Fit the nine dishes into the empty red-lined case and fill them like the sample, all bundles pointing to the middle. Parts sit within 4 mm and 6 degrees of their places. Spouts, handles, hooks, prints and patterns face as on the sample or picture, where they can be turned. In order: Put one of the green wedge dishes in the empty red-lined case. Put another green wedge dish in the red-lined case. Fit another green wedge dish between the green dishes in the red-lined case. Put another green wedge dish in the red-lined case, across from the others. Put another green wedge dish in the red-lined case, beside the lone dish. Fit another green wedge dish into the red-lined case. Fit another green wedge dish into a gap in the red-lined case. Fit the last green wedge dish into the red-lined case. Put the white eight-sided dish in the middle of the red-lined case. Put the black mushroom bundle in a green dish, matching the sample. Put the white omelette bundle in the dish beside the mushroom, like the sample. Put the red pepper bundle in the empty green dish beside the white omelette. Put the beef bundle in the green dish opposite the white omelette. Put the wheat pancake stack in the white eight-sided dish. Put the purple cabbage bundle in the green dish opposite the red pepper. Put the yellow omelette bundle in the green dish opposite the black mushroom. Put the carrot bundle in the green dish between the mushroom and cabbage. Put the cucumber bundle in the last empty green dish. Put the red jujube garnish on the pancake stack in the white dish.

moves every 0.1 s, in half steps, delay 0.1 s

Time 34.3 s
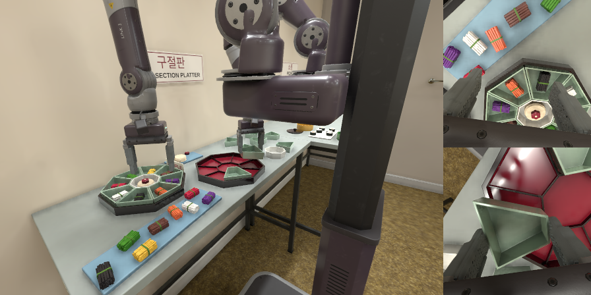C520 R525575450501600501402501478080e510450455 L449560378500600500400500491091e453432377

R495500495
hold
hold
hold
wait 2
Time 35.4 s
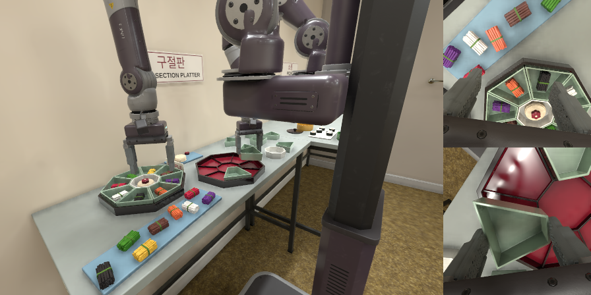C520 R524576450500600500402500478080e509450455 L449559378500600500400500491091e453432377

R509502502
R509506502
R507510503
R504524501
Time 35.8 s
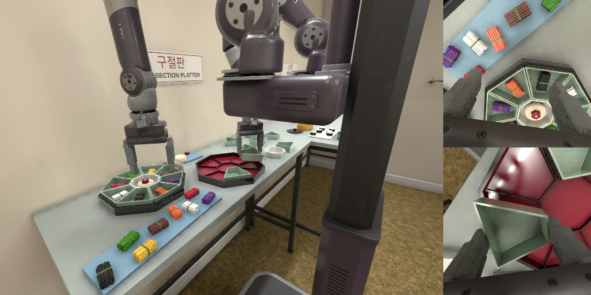C520 R525577451500600500402500478080e509452456 L449559378500600500400500491091e453432377

R502536500
R502534500
R502524500
R502514500
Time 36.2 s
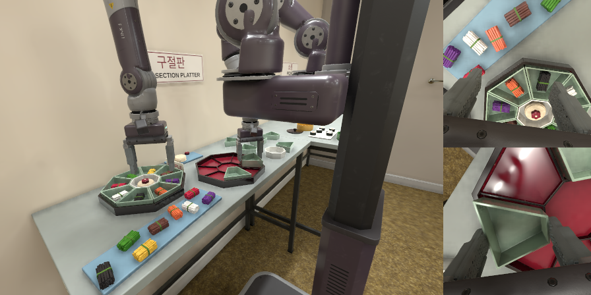C520 R525585451501600500402501478080e508460457 L449560378500600500400500491091e453432377

R502506500
R504502499
hold
hold
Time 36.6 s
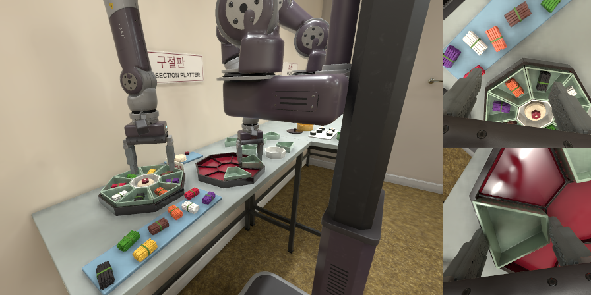C520 R525586451500600500402501478080e508461457 L449559378500600500400500491091e453432377

R502500500498500500511
hold
hold
hold
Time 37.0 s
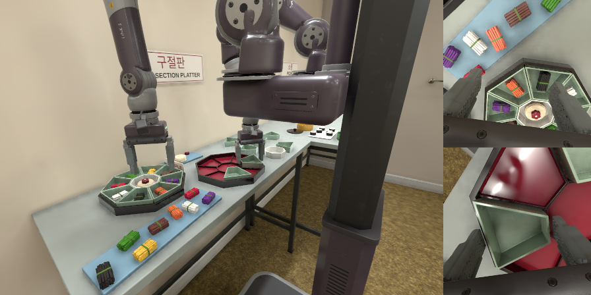C520 R525586451500600500402500478091e508462457 L449560378500600500400500491091e453432377

R502492500
R502480502
R510472508500502500500
R525470522500508500500
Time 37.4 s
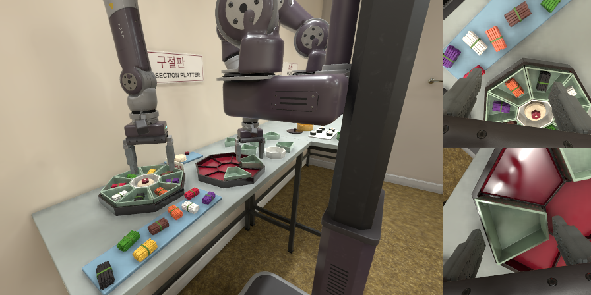C520 R526582452500600500402500479091e509458458 L449560378500600500400500491091e453432377

R543472541502516500500
R559476560502524500500
R571484574500528500500
R580492578500530500500
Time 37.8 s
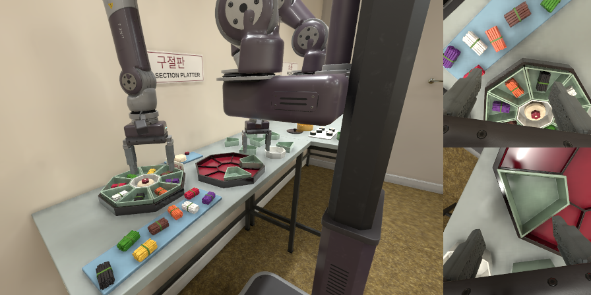C520 R537577464500600499400500495091e522453477 L449560378500600500400500491091e453432377

R583498580502532500500
R583500580502532498500
R580502578502532498500
R580506578502532498500
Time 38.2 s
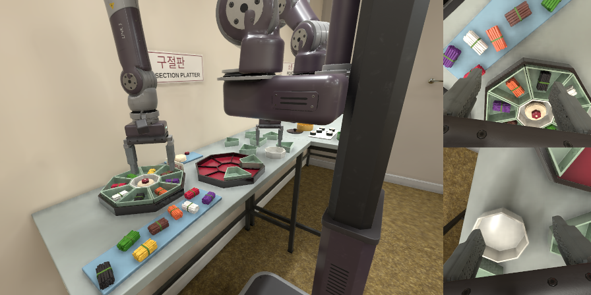C520 R554577481499600499402499519091e550452496 L449559378500600500400500491091e453432377

R581510580502530498500
R578512578502530498500
R571512570502528498500
R558510558502524498500
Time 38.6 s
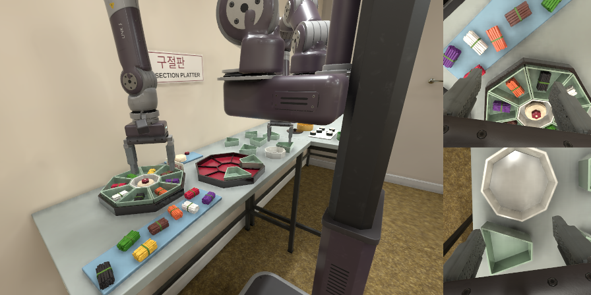C520 R571580497499600499409499541091e571453502 L450559378500600500400500491091e453432377

R543508543502518498500
R526506528502512498500
R513502514
R505500503
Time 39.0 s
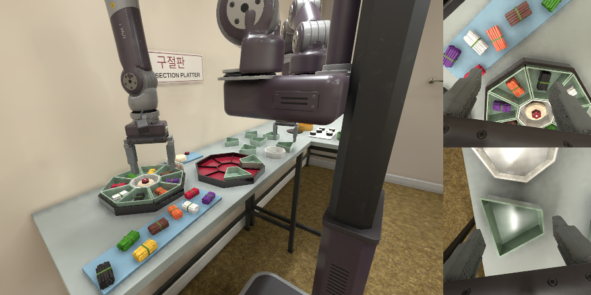C520 R577582504500600500413500549091e577454503 L450559378500600500400500491091e453432377

hold
hold
hold
hold
hold
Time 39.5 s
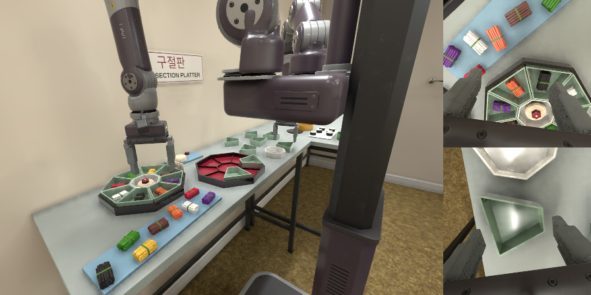C520 R577582505500600500413500549091e577455503 L449559378500600500400500491091e453432377

R499498496
hold
hold
hold
R504510497
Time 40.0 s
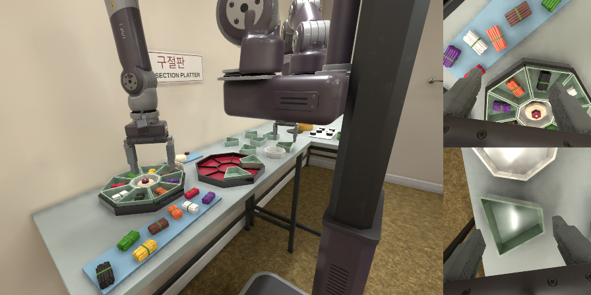C520 R577582504500600500413500549091e577454503 L449559378500600500400500491091e453432377

R504522497500498500500
R502526498
R501524496
R502514498
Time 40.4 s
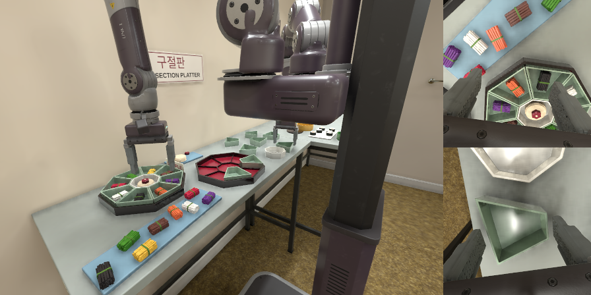C520 R577587504500600500412500548091e577460504 L449559378500600500400500491091e453432377

hold
hold
R500498498500500500485
R500498498
hold
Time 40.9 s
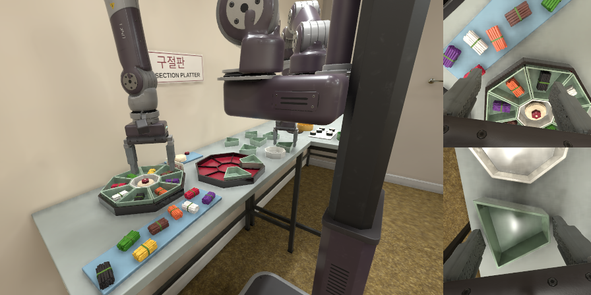C520 R577588504500600500412500548080e577461504 L449559378500600500400500491091e453432377

R502498498
R502496498500500500494
R502482498
R500466498
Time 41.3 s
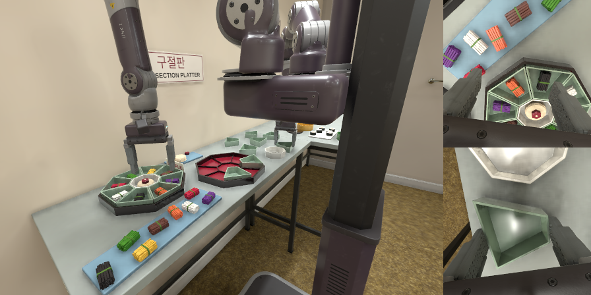C520 R577588504500600500412501548080e577459504 L449559378500600500400500491091e453432377

R497458493
R493454487
R477454468
R459460445
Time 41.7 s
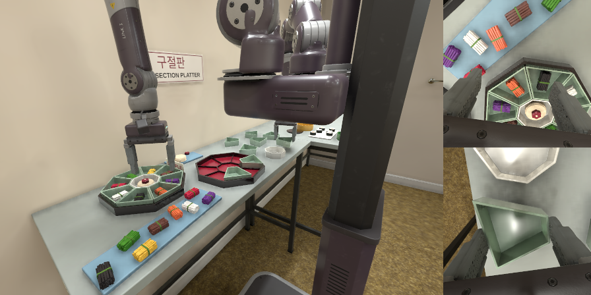C520 R576578502501600500412500548080e574450501 L450559378500600499400500491091e453432377

R440468424500502502500
R427476408
R422486401500502502500
R421496397498502502500
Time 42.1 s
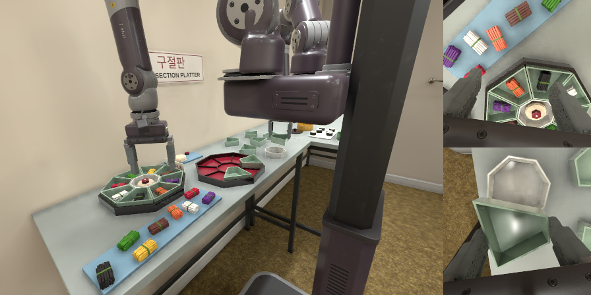C520 R562572485501600501413501549080e556446495 L450559378500600499400500491091e453432377

R421500397498502502500
R423500397498502502500e358518418
R423502397497502505500e358518389
R423506395497502505500e373514358
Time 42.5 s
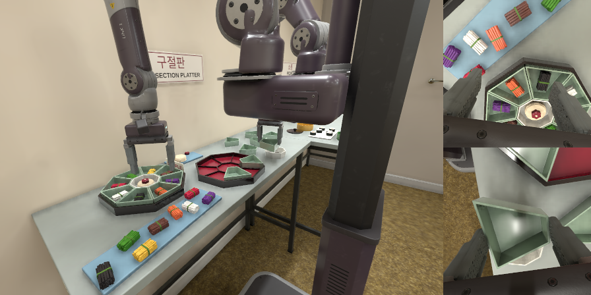C520 R545572463501600501414501551080e525449476 L449559378500600499400500491091e453432377

R425510396496502503500e398510341
R428510402496502503500e427504345
R439510416496502503500
R450510432
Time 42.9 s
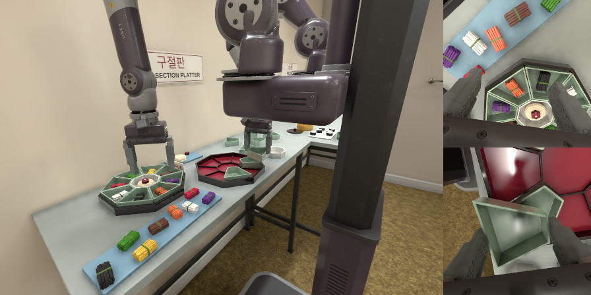C520 R529574442501600501415500553080e507451442 L449559378500600500400500491091e453432377

R467508455
R483504475498500500500
R489502488
hold
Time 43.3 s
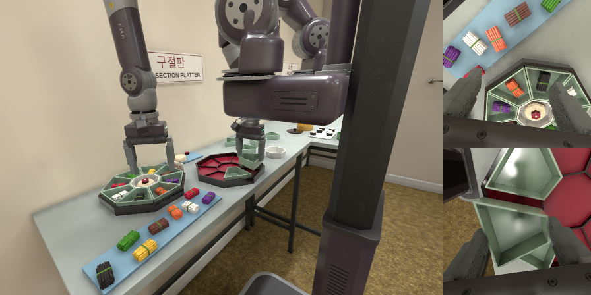C520 R523576434500600500415500553080e506451433 L449560378500600500400500491091e453432377

hold
hold
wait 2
R505500503
hold
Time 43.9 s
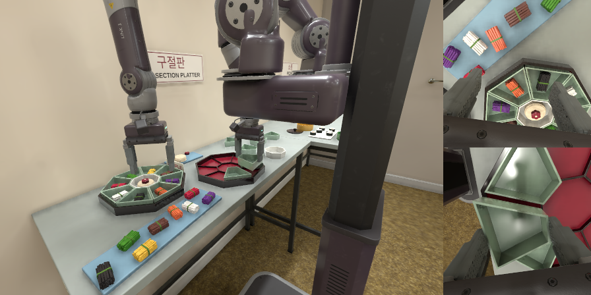C520 R522576433500600500415500553080e506451433 L449560378500600500400500491091e453432377

hold
hold
R502504502500502500500
R501514504
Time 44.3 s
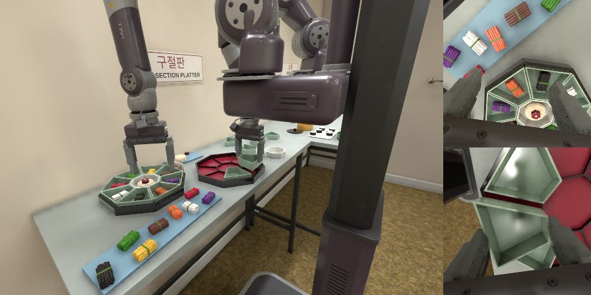C520 R522577434500600500415500553080e506452434 L449560378500600500400500491091e453432377

R500526502
R502532500
R502530500
R502522500
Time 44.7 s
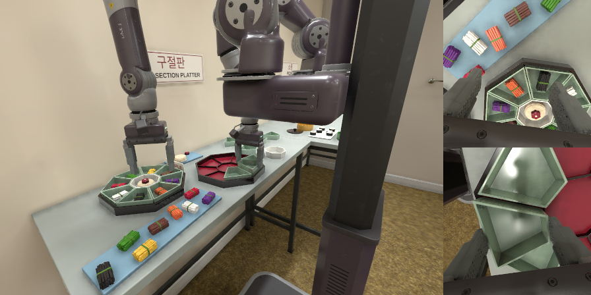C520 R522584434500600500416500554080e504459434 L449560378500600500400500491091e453432377

R504514501
R502508502
hold
hold
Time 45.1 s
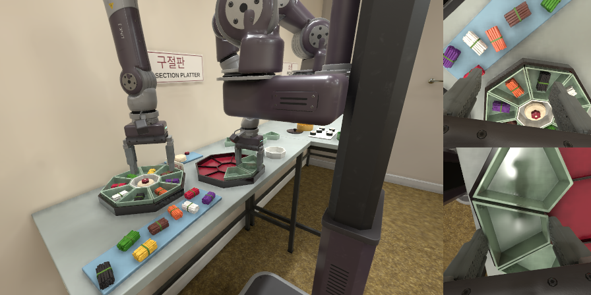C520 R522586434500600500416500554080e504461434 L449560378500600500400500491091e453432377

hold
R504500499500500500511
hold
hold
hold
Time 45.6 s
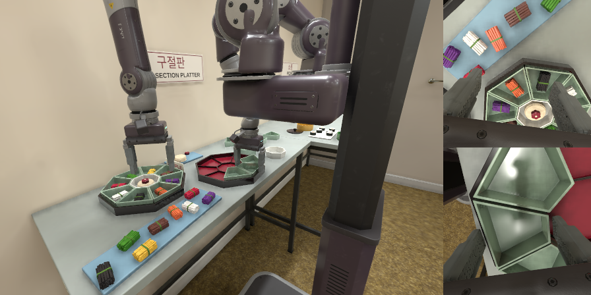C520 R522586434501600500416500554091e504461434 L449560378500600500400500491091e453432377

R502496500
R502486502
R503476506
R506470521500498500500
R506470542500496500500
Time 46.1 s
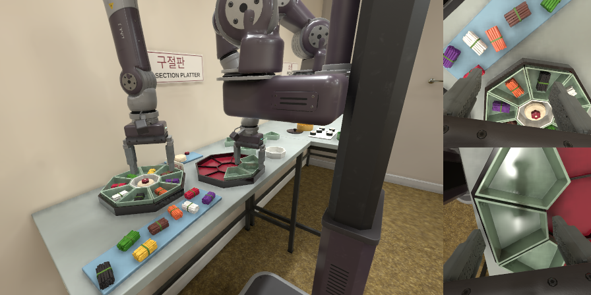C520 R522582435500600500415500553091e505457437 L449560378500600500400500491091e453432377

R509474568500492502500
R514480591500490500500
R516488603502488500500
R517496607502488500500
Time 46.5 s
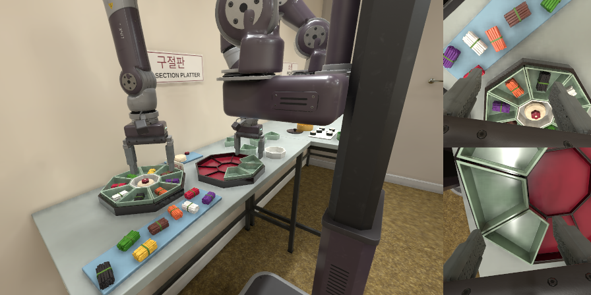C520 R524577451500600499412501548091e511452461 L449560378500600500400500491091e453432377

R517504607502488500500
R515508607504488499500
R515510607504488499500
R514510603502488500500
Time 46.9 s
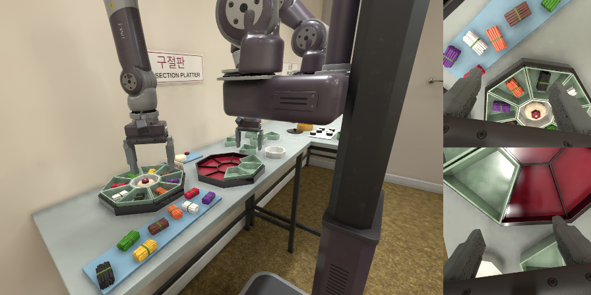C520 R527579475500600499408500540091e524452482 L449559378500600500400500491091e453432377

R513510587502490498500
R509510569502492498500
R505508546502494500500
R503504526
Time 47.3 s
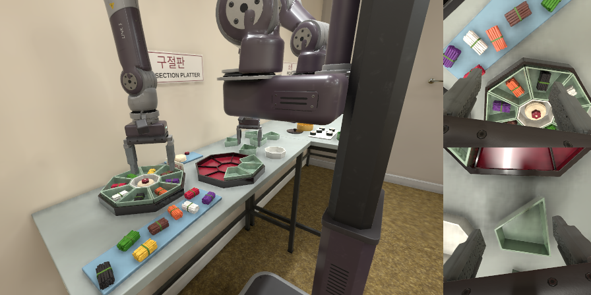C520 R529581493500600499406501533091e531454491 L449559378500600500400500491091e453432377

R502502512
hold
hold
hold
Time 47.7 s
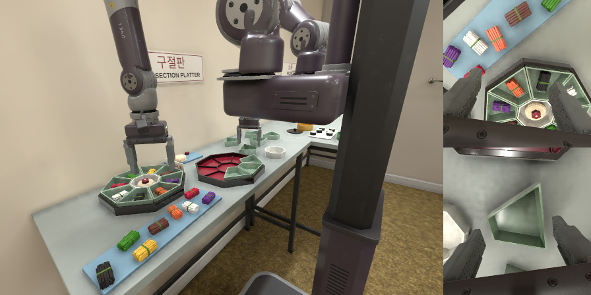C520 R530582495500600500405500532091e532454491 L449559378500600500400500491091e453432377

hold
R500498498
R499498496
hold
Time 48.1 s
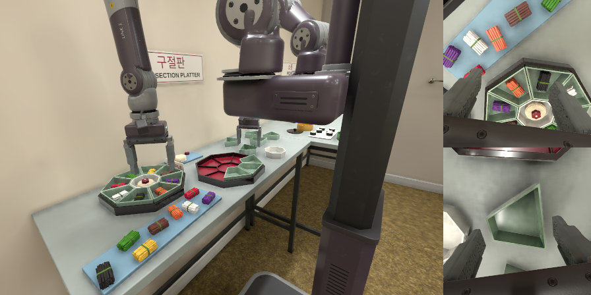C520 R529582495500600500405500532091e532454491 L449559378500600500400500491091e453432377

hold
hold
R504512499500498500500
R506524499
R504526499
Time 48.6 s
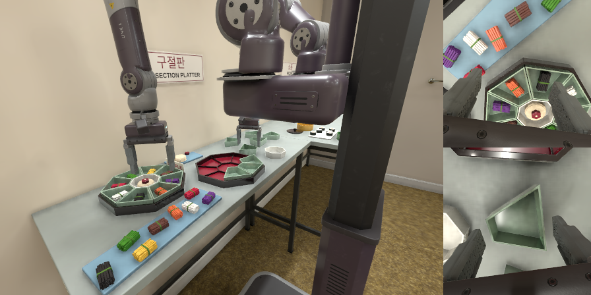C520 R530584495500600500405500531091e532457492 L449559378500600500400500491091e453432377

R502524500
R502514500
hold
hold
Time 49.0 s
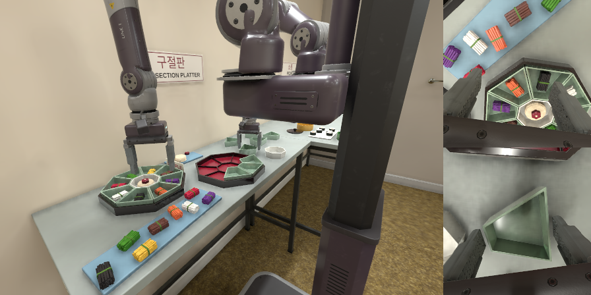C520 R530588495500600500405500531091e531461493 L449559378500600500400500491091e453432377

R502498498500500500485
hold
hold
hold
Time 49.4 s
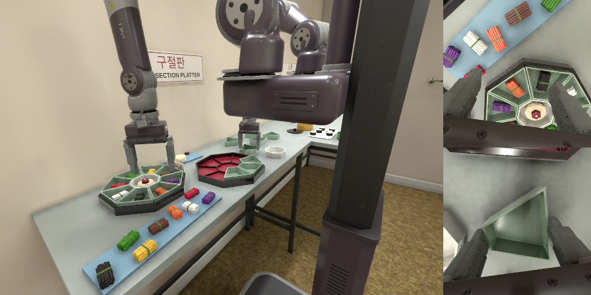C520 R530588495500600500405500531080e531461492 L449559378500600500400500491091e453432377

R502496500500500500494
R502484500
R500468498
R497458494
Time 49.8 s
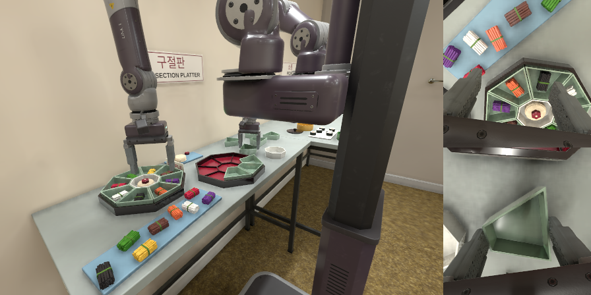C520 R530586495500600500405500531080e532457492 L449559378500600500400500491091e453432377

R492454489500502500500
R473456477500504500500
R452460461500508500500
R430466442500512500500
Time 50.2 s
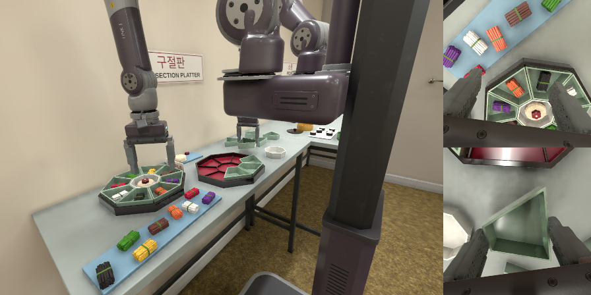C520 R525576491500600500406500534080e527448485 L450559378500600500400500491091e453432377

R415476431500512500500
R406490427498514502500
R404500427498514502500
R404504427498514502500
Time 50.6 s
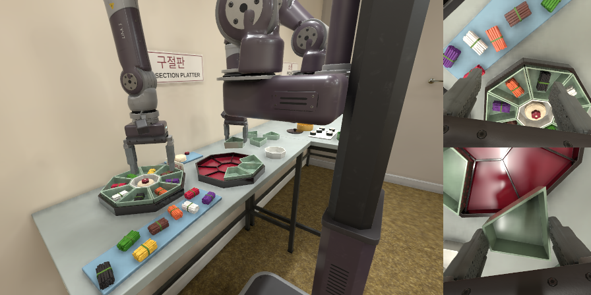C520 R507573476501600500410500543080e511446469 L449560378500600500400500491091e453432377

R409508430498514500500e447518429
R419508440498512500500e465518435
R434506456500508500500e479518447 Le494500501
R457504470500506502500
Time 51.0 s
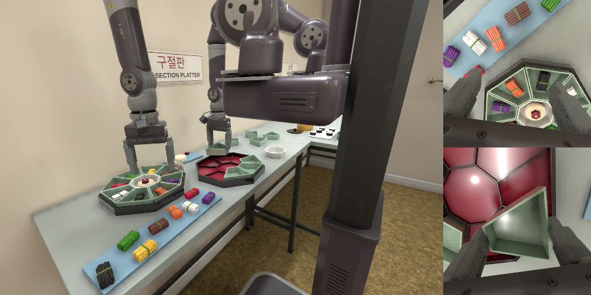C520 R489575462501600500414501552080e502450456 L449560378500600500400500491091e453432377

R478504480500504502500
R492504491
R500500498
hold
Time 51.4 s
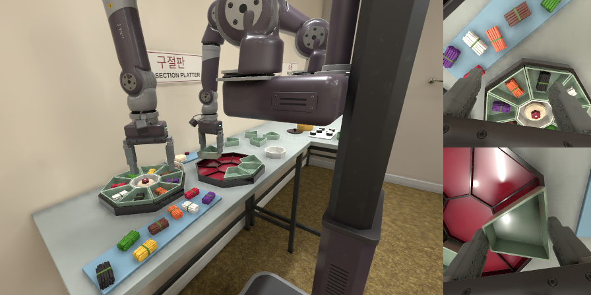C520 R484576458501600500416501554080e501451453 L449560378500600500400500491091e452432377

hold
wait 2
R504498501
R505498503
hold
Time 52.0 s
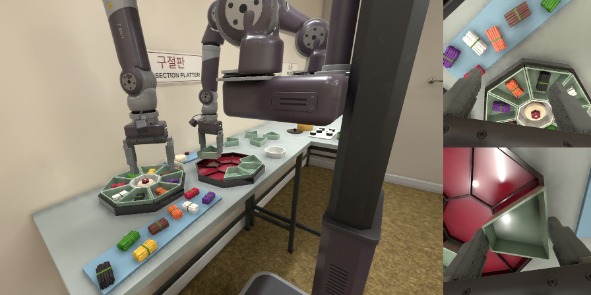C520 R484576458501600500416500553080e501451453 L449560378500600500400500491091e452432377

hold
hold
R500506498
R500516498
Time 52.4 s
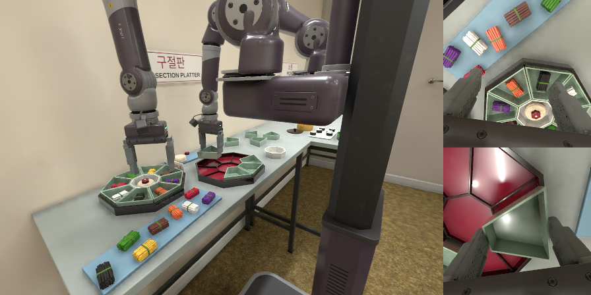C520 R484577458501600500416500554080e501452453 L449559378500600500400500491091e452432377

R500526498
R502532500
R502528502500500502500
R504522501
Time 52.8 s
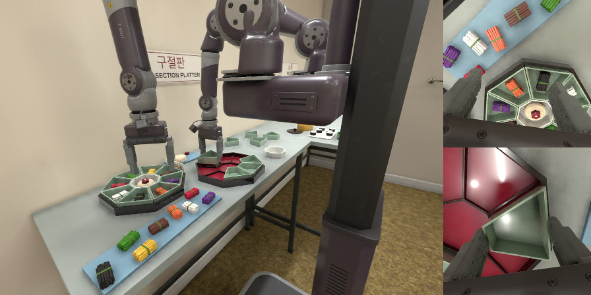C520 R484583458500600500416500554080e499458454 L449560378500600500400500491091e452432377

R504514499
R502508500
hold
hold
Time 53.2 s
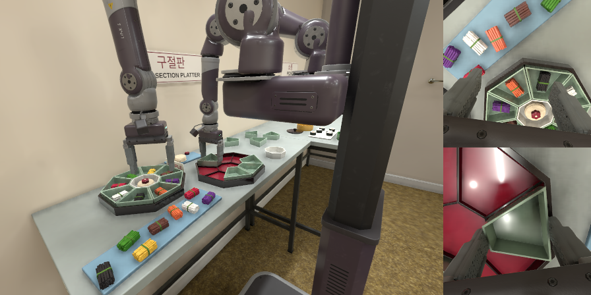C520 R484586458500600500416500554080e499460454 L449559378500600500400500491091e452432377

R502498500500500500511
hold
hold
hold
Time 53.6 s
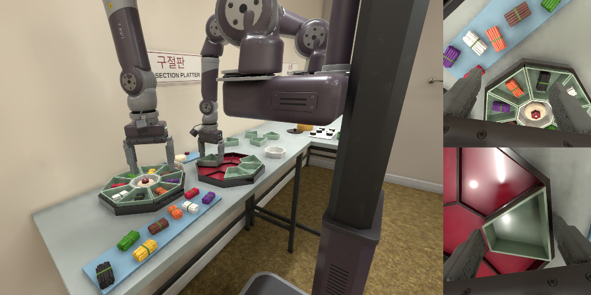C520 R484586458500600500416500554091e499460454 L449560378500600500400500491091e452432377

hold
R502488502
R505476505
R510468520500496500500
R518468541500492500500
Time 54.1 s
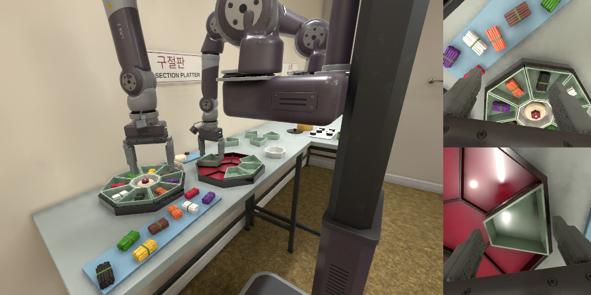C520 R485582460500600500415500552091e500456455 L449560378500600500400500491091e452432377

R526472570500488500500
R534480591500484500500
R539488605500484500500
R541496608502482500500
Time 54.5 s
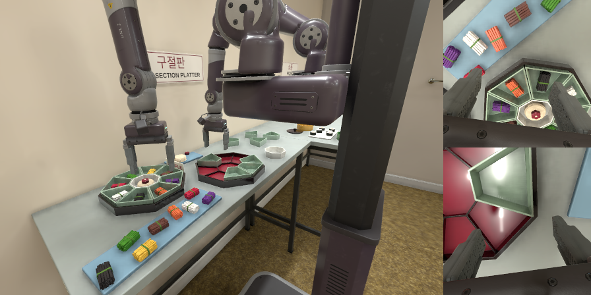C520 R491577478500600499410500543091e507452470 L449560378500600500400500491091e452432377

R541500608502480500500
R544500610502482498500
R542502610502482500500
R541508608502482500500
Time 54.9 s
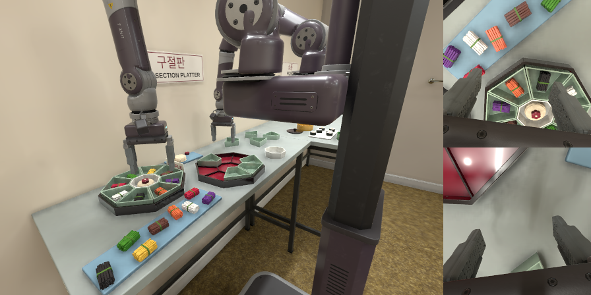C520 R499578502500600499404500529091e517455486 L449559378500600500400500491091e452432377

R539510608502482500500
R539512605502482500500
R534510589502484500500
R528510570502488500500
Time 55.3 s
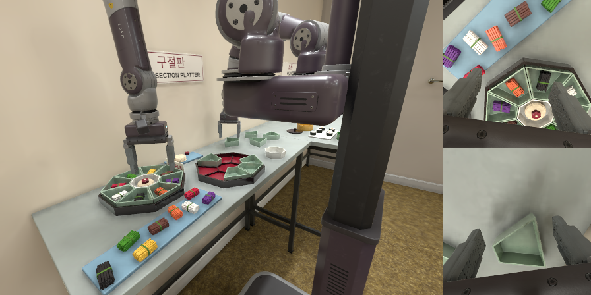C520 R507580524499600499401500516091e527462497 L449559378500600500400500491091e452432377

R519508547504492499500
R512504528504496499500
R504500511502498500500
R502500502
